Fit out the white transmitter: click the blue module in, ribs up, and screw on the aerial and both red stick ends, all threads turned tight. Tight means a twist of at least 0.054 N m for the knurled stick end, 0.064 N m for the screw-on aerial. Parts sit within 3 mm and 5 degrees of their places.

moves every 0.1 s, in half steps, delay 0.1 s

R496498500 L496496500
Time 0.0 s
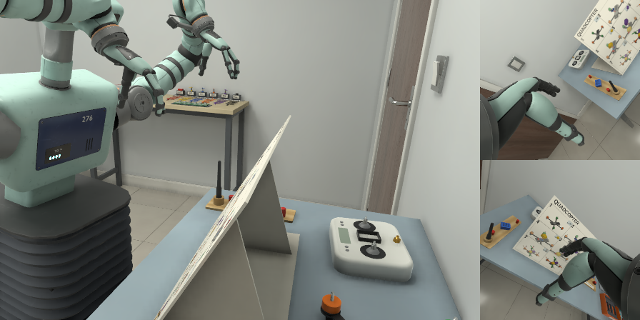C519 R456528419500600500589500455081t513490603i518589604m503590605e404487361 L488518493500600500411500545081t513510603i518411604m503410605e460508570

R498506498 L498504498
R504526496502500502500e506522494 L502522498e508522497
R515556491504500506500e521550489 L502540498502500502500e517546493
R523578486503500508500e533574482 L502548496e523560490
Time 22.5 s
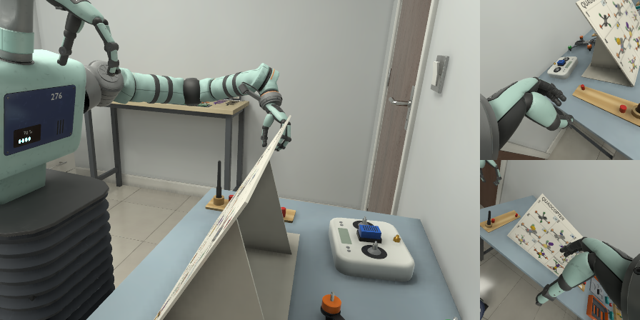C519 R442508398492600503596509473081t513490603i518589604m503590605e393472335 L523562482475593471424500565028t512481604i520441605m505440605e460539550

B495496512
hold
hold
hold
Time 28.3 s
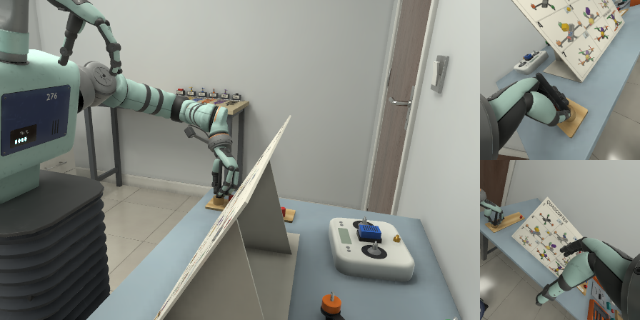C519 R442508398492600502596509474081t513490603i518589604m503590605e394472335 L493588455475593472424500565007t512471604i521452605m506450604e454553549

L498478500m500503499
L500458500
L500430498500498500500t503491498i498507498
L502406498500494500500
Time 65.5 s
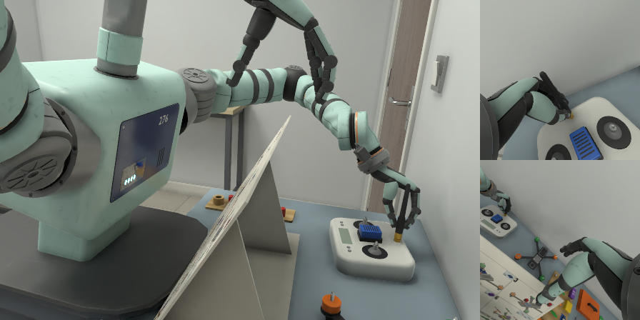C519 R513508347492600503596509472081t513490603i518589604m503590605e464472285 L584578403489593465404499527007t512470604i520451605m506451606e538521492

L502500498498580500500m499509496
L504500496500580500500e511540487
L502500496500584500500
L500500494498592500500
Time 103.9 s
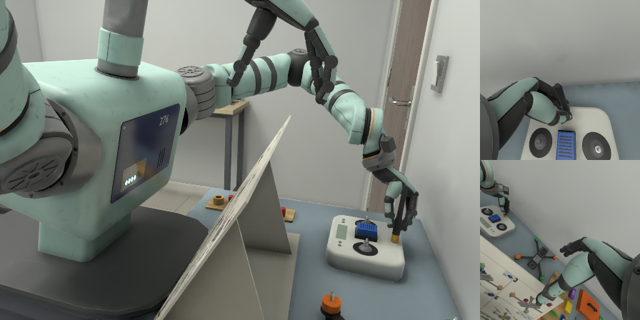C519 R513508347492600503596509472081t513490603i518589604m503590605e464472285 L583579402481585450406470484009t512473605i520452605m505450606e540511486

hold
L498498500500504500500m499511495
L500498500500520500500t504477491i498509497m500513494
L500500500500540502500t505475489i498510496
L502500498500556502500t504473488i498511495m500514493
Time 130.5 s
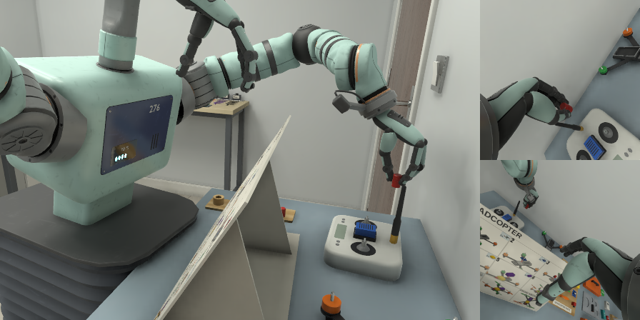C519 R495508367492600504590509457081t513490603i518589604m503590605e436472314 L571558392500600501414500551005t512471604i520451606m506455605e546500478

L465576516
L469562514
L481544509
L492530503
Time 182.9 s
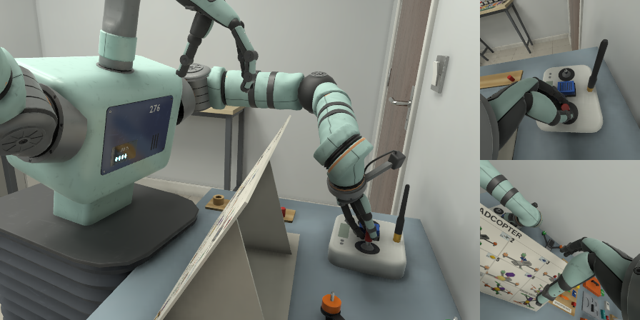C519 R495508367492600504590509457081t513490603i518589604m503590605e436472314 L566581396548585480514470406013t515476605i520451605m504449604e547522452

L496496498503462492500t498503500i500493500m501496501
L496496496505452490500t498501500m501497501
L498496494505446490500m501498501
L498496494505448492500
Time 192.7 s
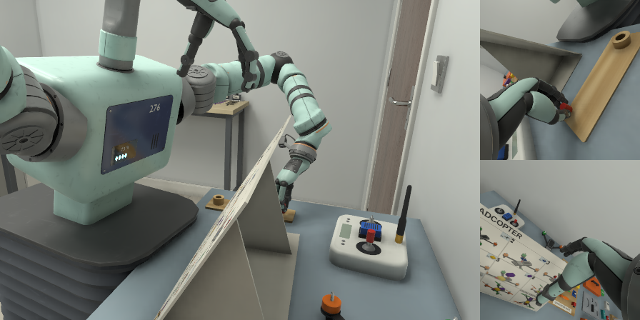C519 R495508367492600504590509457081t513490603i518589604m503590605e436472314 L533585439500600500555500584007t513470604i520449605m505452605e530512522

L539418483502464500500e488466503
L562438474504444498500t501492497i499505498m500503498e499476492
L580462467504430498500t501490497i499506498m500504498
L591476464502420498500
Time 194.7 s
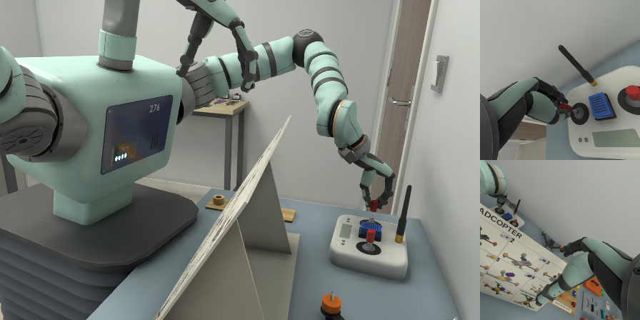C519 R495508367492600504590509457081t513490603i518589604m503590605e436472314 L576576419500600500400500492006t513470604i520450605m505452605e545500485

hold
hold
L498500500498500498500
L498502500
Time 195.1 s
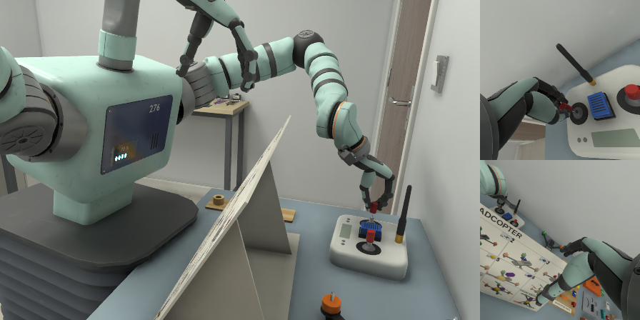C519 R495508367492600504590509457081t513490603i518589604m503590605e436472314 L576576419501600500400501492006t513470604i520450605m505452605e545500485

L498504500498500496500
L498502500
L498500500500500498500
L498500500
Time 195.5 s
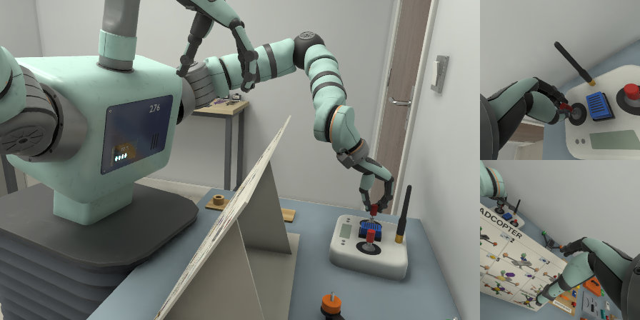C519 R495508367492600504590509457081t513490603i518589604m503590605e436472314 L577577418503600499400503492006t513470604i520450605m505452605e545501484

hold
hold
L498496502
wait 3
L498500502
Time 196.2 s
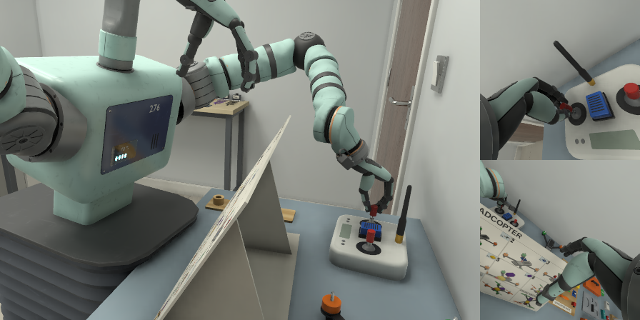C519 R495508367492600504590509457081t513490603i518589604m503590605e436472314 L576578419503600499400503492006t513470604i520450605m505452605e545501485

L496504502
L496506502
L498504502
hold
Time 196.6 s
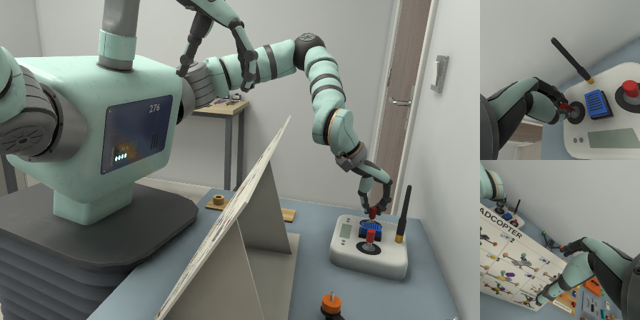C519 R494508367492600504590509457081t513490603i518589604m503590605e436472314 L576579419503600499400503492006t513470604i520450605m505453604e546502484

L498500502
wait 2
L498500502500522500500
L500500502500544500500
L500500502500564500500e490512555
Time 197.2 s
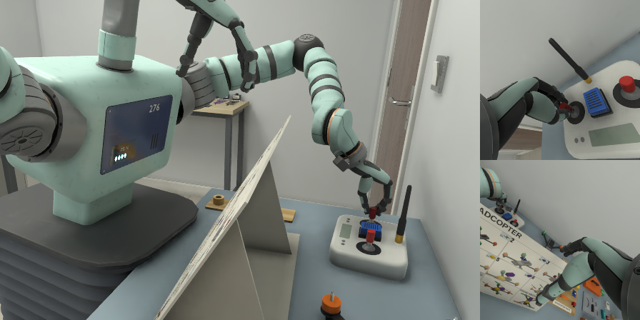C519 R495508367492600504590509457081t513490603i518589604m503590605e436472314 L576579419503600499400503508006t513470604i520450605m505453604e545503489

L500500502500578500500
L500500502500584500500
L500500502500584502500
L500500502498580502500t502490497i499507498e488498523
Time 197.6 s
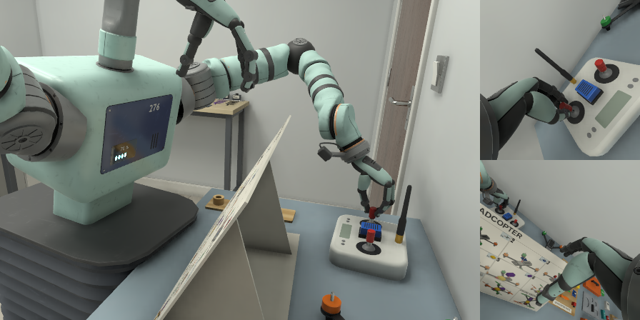C519 R495508367492600504590509457081t513490603i518589604m503590605e436472314 L577579419501600498423502564006t513469604i520449605m505453604e542505501

L500500502498574500500
L500500500498570498500e502518506
L500500498500568498500
L500498498500572500500
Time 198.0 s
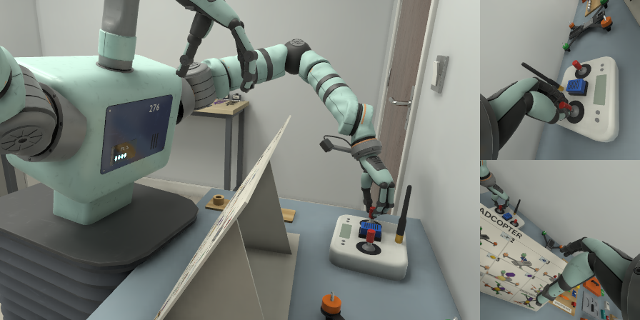C519 R494508367492600504590509457081t513490603i518589604m503590605e436473314 L577579419500600498466502594005t513469604i520449605m505454604e542508503

L500498498500578502500
L498498498498584502500t501491497i498509497m500501500
L498498498498586500500
L498498496498584500500e524558441
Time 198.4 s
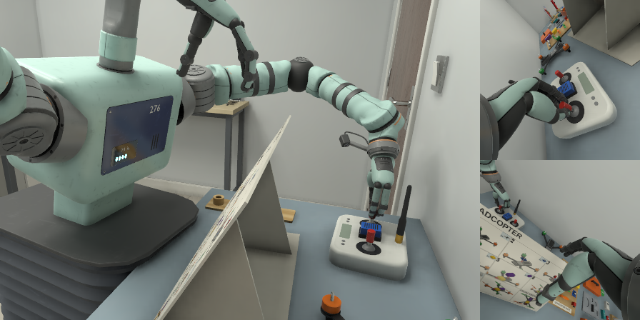C519 R495508367492600504590509457081t513490603i518589604m503590605e436472314 L578579418498600498534503594005t513469604i520449605m505453604e546519499

L496496496500584500500e523566429
L496496498500580500500e517564423
L496498498500568500500e511548427
L496498500500550500500e506530440
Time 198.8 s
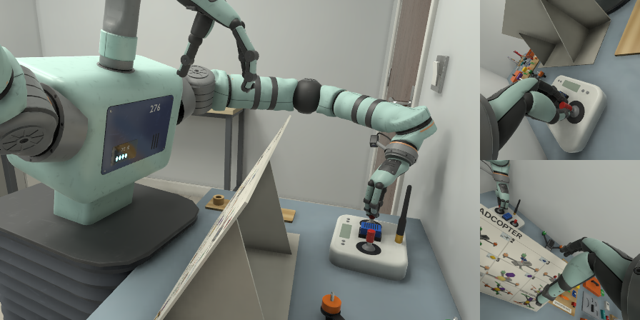C519 R495508367492600504590509457081t513490603i518589604m503590605e436472314 L577579418497600499575503566005t513469604i520449605m505453605e549531485

L496498500500526500500
hold
Lt501494498i499507498
Lm500499500
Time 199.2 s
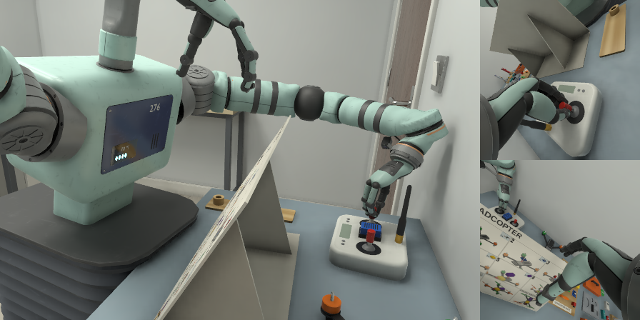C519 R495508367492600504590509457081t513490603i518589604m503590605e436472314 L577579418496600499582504557005t513469604i520450605m505454604e549533481

Lt500496499i499504499m500499500
L496498502502498500500t500499500i500501500m500501500
L498498502500496500500t500501500i500499500m500499500e500512498
L498498500500490500500i500498500e498518504
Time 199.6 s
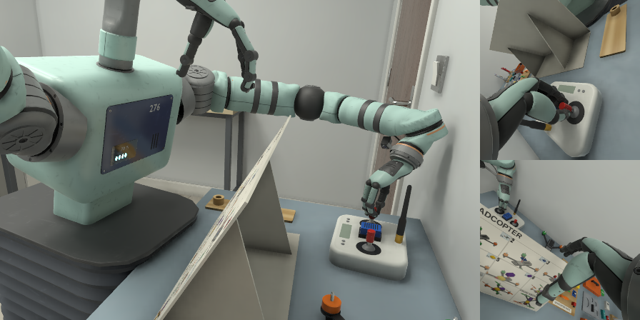C519 R495508367492600504590509457081t513490603i518589604m503590605e436472314 L577580418496600499581504559008t513471605i520449606m505453604e549534481

L496496502500482498500t500501500i500498500m500497500e499516512
L496494502502468496500t500502500i500497500m500497501
L496496502504448496500t501507500i500494500m500491501
L494496500506424494500t501508500i500496500
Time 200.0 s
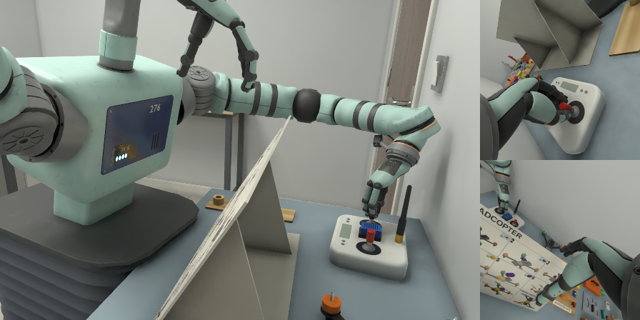C519 R495508367492600504590509457081t513490603i518589604m503590605e436472314 L577579418498600501564500577014t513474605i520445606m505449605e548535489

L496494498511406493500t500505500m500494500
L496494500510400495500
L496496500510398499500e489458539
L498496498510398501500m500499500
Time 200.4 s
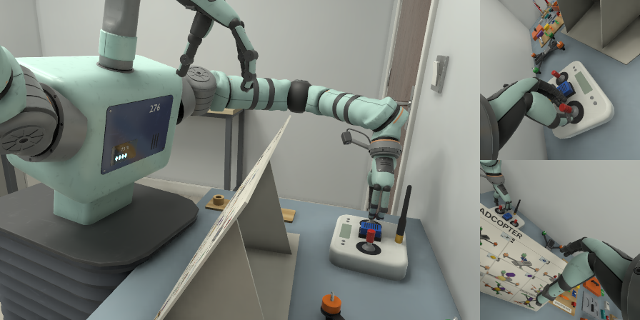C519 R495508368492600504590509457081t513490603i518589604m503590605e436472314 L577579418498600509495491599023t513479605i520443606m505443605e545529502

L500496498510398503500
L500496498510398505500
L502496498510398507500
L502496500509398509500
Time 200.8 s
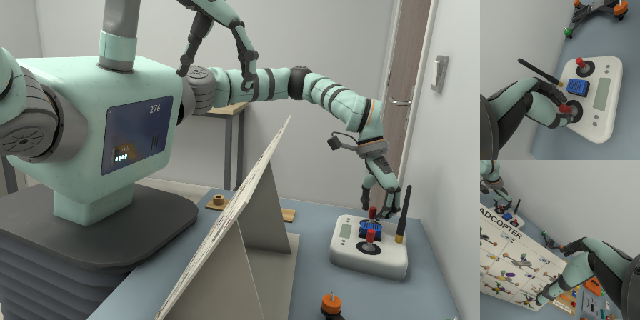C519 R495508367492600504590509457081t513490603i518589604m503590605e436472314 L577579418484598511422481560024t513479605i520443606m505442605e545521500

L502496502507396511500
L500496502503396510500
L500496504501398512500t500495500i500506500m500504500
L500498504501398512500t500494500i500507500m500505500
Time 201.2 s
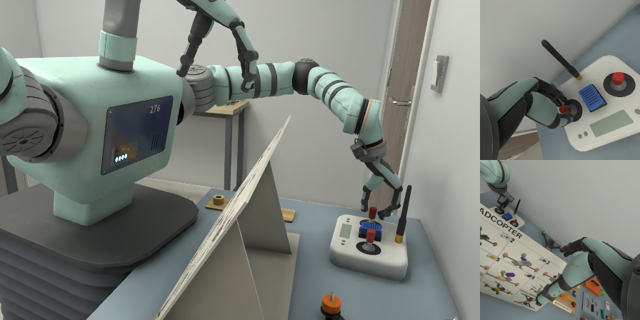C519 R495508367492600504590509457081t513490603i518589604m503590605e436472314 L577579418472596495405471488019t513477605i520446606m505444605e548516490

L500498504499404510500i500507500m500505500
L498496504497424508500t500495500i500507499m500505500
L498496504498448506500t500500499i500507500m500505500
L498496502498474502500i500506500m500505500
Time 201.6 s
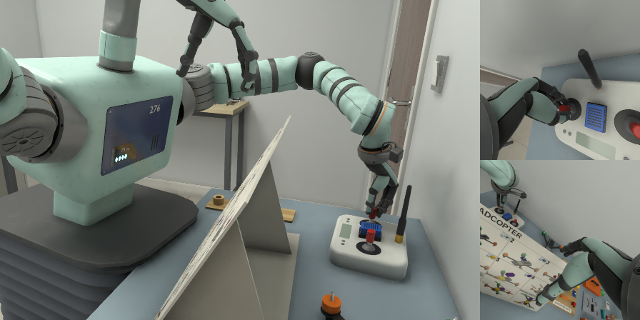C519 R495508367492600504590509457081t513490603i518589604m503590605e436472314 L577579418473594480424466444010t512474605i521453606m505450606e548512484

L498496502500492500500t500501500i499506499m500503500
Lt501493499i499503498m500501499
Lt501487497i498504498m500503498
L496496500500508500500t502484495i498505497m500505497
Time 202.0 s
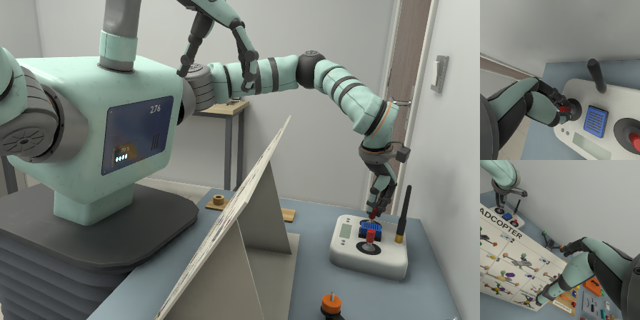C519 R495508367492600504590509457081t513490603i518589604m503590605e436472314 L577579418473594480425466444008t513473604i520454606m505450606e548512484

L498498500500534500500t501489497i499504498m500505498
L500498500500562500500i499505498
L500498500500586500500t500490497
L500498498500602502500t500488496i498506498m499506497
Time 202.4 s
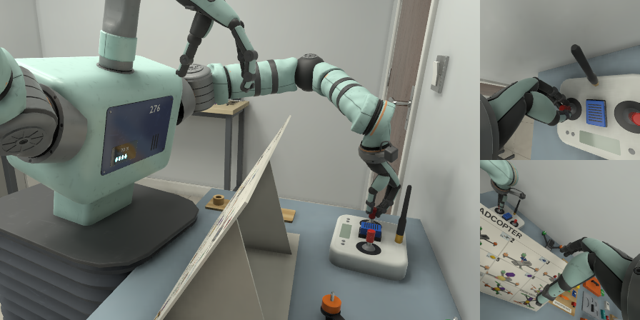C519 R495508367492600504590509457081t513490603i518589604m503590605e436472314 L577579418467594493408466479008t514472604i521454606m506450605e548516488

L498498498500610502500t500487496i498507498m499506497
L498498498498612500500t500486496
L496498498498610500500t499487496i498507497m500506497
L496498500500610500500
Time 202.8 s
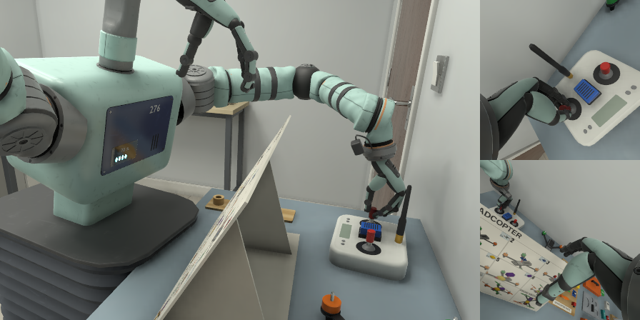C519 R494508367492600504590509457081t513490603i518589604m503590605e436472314 L577579418474594523429466562007t514472604i520454606m505450605e548522493

L496498500500610500500
L494498500500610502500
L494498500500610502500
L494498502500610500500
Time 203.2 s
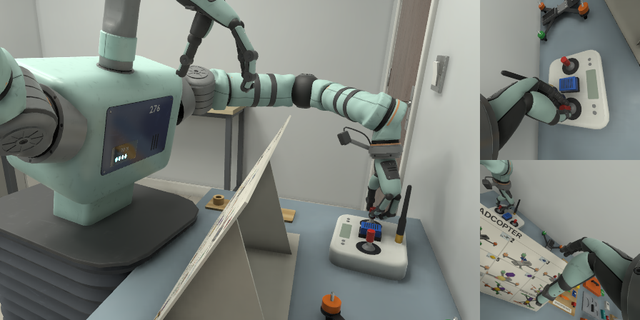C519 R495508367492600504590509457081t513490603i518589604m503590605e436472314 L577579418496594534489466593007t514472604i520454605m505450605e548528492

L492498501500610500500
L492498503502610502500
L494498504502610500500
L494498504500610500500
